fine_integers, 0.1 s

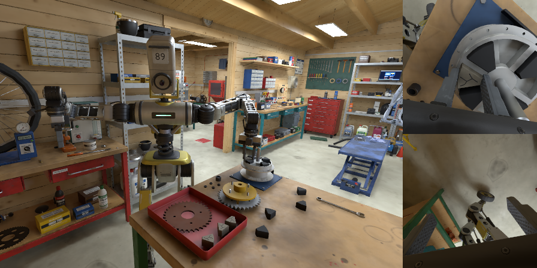R 243 -442 212, 1 0 -100, -86 -50 0, 110. L 178 442 107, 0 0 -100, 46 89 0, 35. Base. Camera 1182 95 500, -96 9 -26, 9 100 3
24279,-44239,21202,27239,-15637,106,10978,17817,44191,10650,-7505,-30494,8,3497,0,0,0

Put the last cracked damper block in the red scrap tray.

24274,-44244,21202,27239,-15639,106,10978,17816,44193,12079,-7487,-30514,-28,0,1,2,4
